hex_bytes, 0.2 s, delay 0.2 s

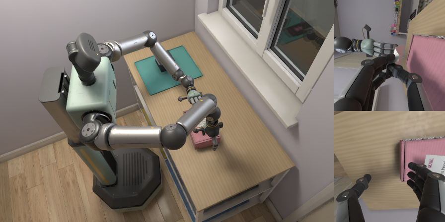R 143 1292 666, 3 100 -8, -25 8 96, 85, tips 0 -52 145, 23 50 147, 0 50 146, -23 50 147. L 94 1280 838, 25 -1 -97, 0 100 -1, 0, tips 0 6 144, 23 4 143, 0 -7 148, -23 4 143. Base. Camera 2202, -6 83 55, 100 7 0

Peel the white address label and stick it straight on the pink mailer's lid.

80080080080080080052D8008008008008008008008008008008008007E9807800800800800FFC800800800800800800800800800800800800800800800
